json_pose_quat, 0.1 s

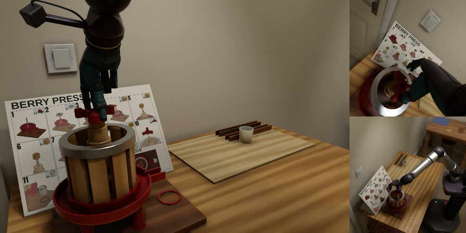R 635 267 275, 0 0 -100, 94 -33 0, 85, tips 15 -3 124, 24 97 125, 6 96 125, -10 40 66, -22 39 60. Base. Camera 187 526 402, 64 -71 -29, -75 -66 -3
{"arm": {"position": [0.635, 0.267, 0.275], "rotation": [0.002, -0.816, -0.578, 0.001], "gripper": 0.085, "thumb": [0.015, -0.003, 0.124], "index": [0.024, 0.097, 0.125], "middle": [0.006, 0.096, 0.125], "ring": [-0.010, 0.040, 0.066], "little": [-0.022, 0.039, 0.060]}, "base": [0.000, 0.000, 0.000]}

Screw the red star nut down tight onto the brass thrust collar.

{"arm": {"position": [0.637, 0.273, 0.275], "rotation": [0.003, -0.817, -0.577, 0.001], "thumb": [0.016, -0.004, 0.125], "middle": [0.006, 0.097, 0.125], "ring": [-0.010, 0.041, 0.066], "little": [-0.021, 0.039, 0.060]}}
